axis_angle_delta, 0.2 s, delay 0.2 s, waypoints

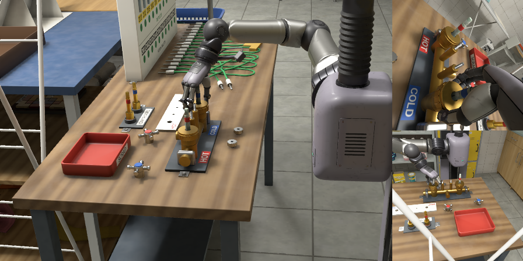R 423 -221 883, 0 0 -100, 56 83 0, 48, tips 11 8 104, 20 69 105, 5 69 105, -8 36 47. Base. Camera 169 1146 1495, 17 -88 -44, -99 -16 -6

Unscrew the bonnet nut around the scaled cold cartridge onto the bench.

position: -0.2 0.0 0.8; rotation: 0.00 0.01 -1.00 37.7; gripper: 5.8; thumb: -0.1 -0.5 0.0; index: 0.0 0.5 0.0; middle: 0.0 0.6 0.0; ring: 0.0 -0.1 0.0
base: 0.0 0.0 0.0
